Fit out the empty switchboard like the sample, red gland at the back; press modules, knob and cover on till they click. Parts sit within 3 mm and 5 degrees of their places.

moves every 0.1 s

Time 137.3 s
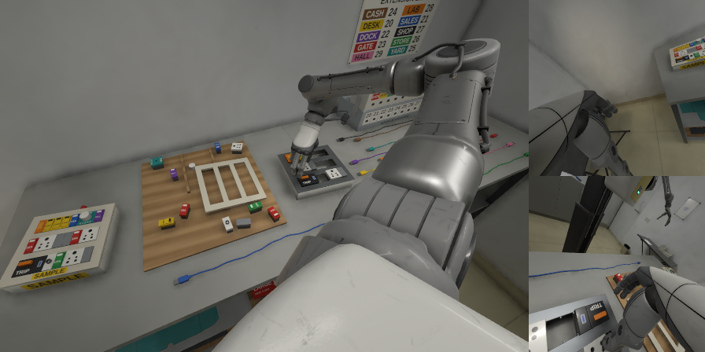C546 R528636393498600497442496418074t511506634i526596635m507596635r489543571e587546358 L342585172500600500580500440104t509510633i525388635m506387635r489387631e429493118 E448546

R448498509501520500500e491517508
R446498509501520500500
R445498509501520501500
R444498510501520501500
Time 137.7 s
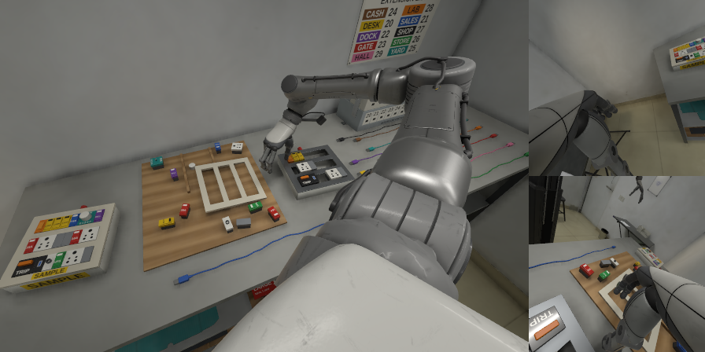C546 R506635397498600497421497438074t511506634i526596635m507596635r489543571e582554361 L342584172500600500580500440104t509510633i525388635m506387635r489387631e429493118 E448546

R444498510501519501500
R444498510502519501500
R444499509502519501500
R444499509502519500500e473516513
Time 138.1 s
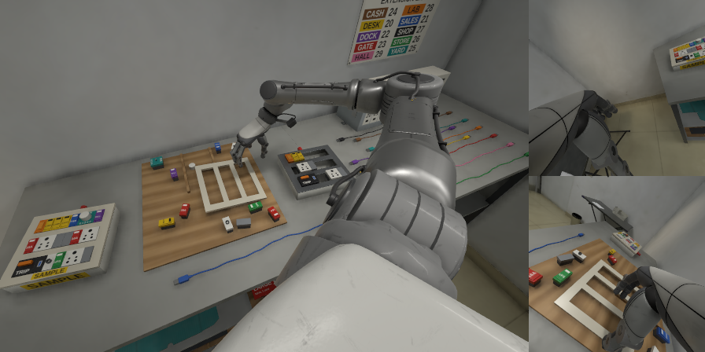C546 R483634401498600498408497461074t511506634i526596635m507596635r489543571e574563366 L342584172500600500580500440104t509510633i525388635m506387635r489387631e429493118 E448546

R444500510501519500500
R443500510501519501500
R443500510502520501500
R444500510502520501500
